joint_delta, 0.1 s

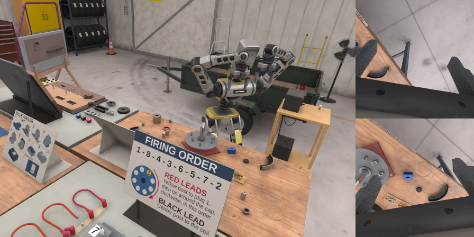R joints 158 38 -111 99 -35 105 -121, 302 -160 362, 0 0 -100, 0 100 0, 110. L joints 156 20 -102 88 -28 104 -111, 276 52 393, 0 0 -100, 0 100 0, 110. Torso joints 320. Base. Camera 1503 -979 865, -83 29 -47, 30 95 6

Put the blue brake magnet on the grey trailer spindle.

R500502500501499500500500 L500499500500500500500500 B502500500
